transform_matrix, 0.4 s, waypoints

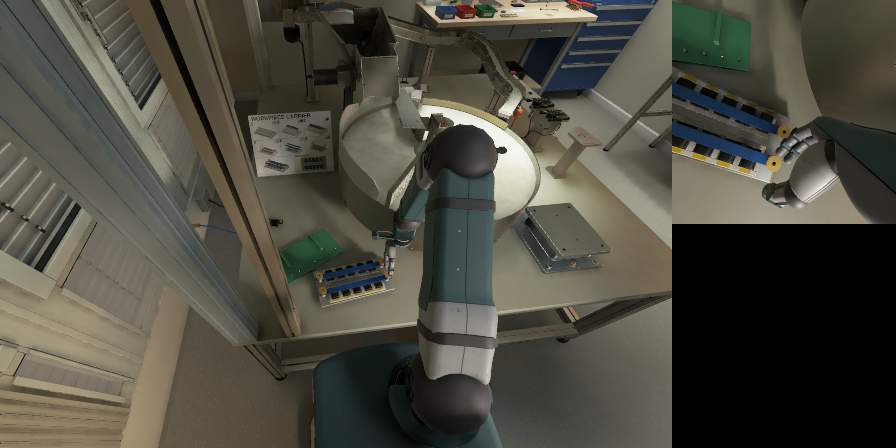R 455 -54 98, -58 11 -81, 79 -15 -59, 40, tips 15 19 125, 24 74 125, 6 74 125. Base. Camera 16 167 919, 62 -5 -79, -8 -100 0
matrix: 0.190 0.795 -0.576 0.455 0.982 -0.154 0.112 -0.054 0.000 -0.587 -0.810 0.098; gripper: 0.040; thumb: 0.015 0.019 0.125; index: 0.024 0.074 0.125; middle: 0.006 0.074 0.125
base: 0.000 0.000 0.000

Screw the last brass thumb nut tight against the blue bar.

matrix: 0.190 0.785 -0.590 0.435 0.982 -0.152 0.114 -0.050 0.000 -0.601 -0.799 0.087
